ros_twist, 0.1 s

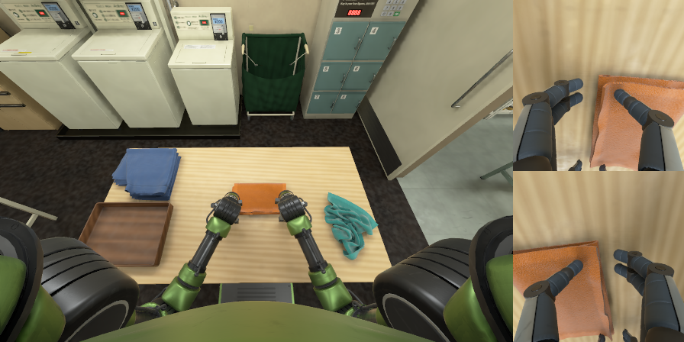R 409 -122 840, 0 0 -100, -100 6 0, 44, tips 0 -31 146, 12 30 147, -12 30 147. L 402 100 838, 0 0 -100, 100 3 0, 45, tips 0 32 145, 12 -30 147, -12 -30 147. Base. Head 0 57. Camera 117 1 1656, 53 0 -85, 0 -100 0

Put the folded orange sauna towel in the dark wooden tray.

right_twist: {linear: {x: 0.000, y: 0.001, z: 0.005}, angular: {x: 0.00, y: -0.08, z: 0.09}}
right_gripper: {position: 0.049}
right_thumb: {thumb_x: 0.000, thumb_y: -0.036, thumb_z: 0.000}
right_index: {index_x: 0.000, index_y: 0.039, index_z: 0.001}
right_middle: {middle_x: 0.000, middle_y: 0.034, middle_z: 0.000}
left_twist: {linear: {x: 0.012, y: -0.005, z: 0.006}, angular: {x: -0.01, y: -0.08, z: 0.00}}
left_gripper: {position: 0.050}
left_thumb: {thumb_x: 0.000, thumb_y: 0.039, thumb_z: 0.000}
left_index: {index_x: 0.000, index_y: -0.047, index_z: 0.000}
left_middle: {middle_x: 0.000, middle_y: -0.047, middle_z: 0.001}
cmd_vel: {linear: {x: 0.000, y: 0.000}, angular: {z: 0.00}}
head: {pan: 0.00, tilt: 0.00}
